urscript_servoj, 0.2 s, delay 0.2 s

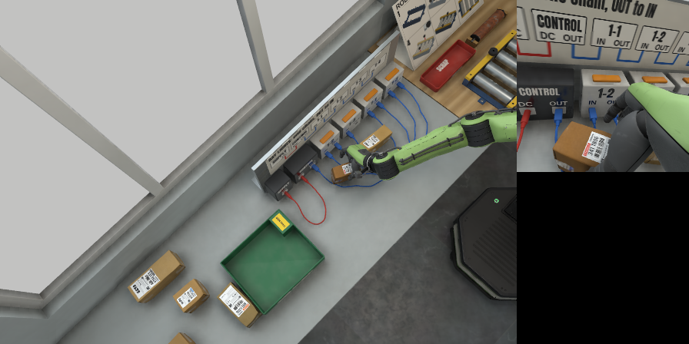R joints 18 42 57 -70 112, 463 -647 95, 34 -14 -93, -45 -89 -3, 50, tips 14 3 125, 15 91 126, 7 44 74, -10 40 66. Torso joints 815. Base. Camera 897 -294 1621, -12 -34 -93, -73 67 -15
servoj([0.3214, 0.7376, 0.9955, -1.2294, 1.9551])
rq_move(123)
set_thumb([0.014, 0.003, 0.125])
set_index([0.015, 0.091, 0.126])
set_middle([0.007, 0.044, 0.074])
set_ring([-0.010, 0.040, 0.066])
set_torso([0.815])
set_base([0.000, 0.000, 0.0000])

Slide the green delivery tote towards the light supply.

servoj([0.3115, 0.7692, 1.1012, -1.3420, 1.9548])
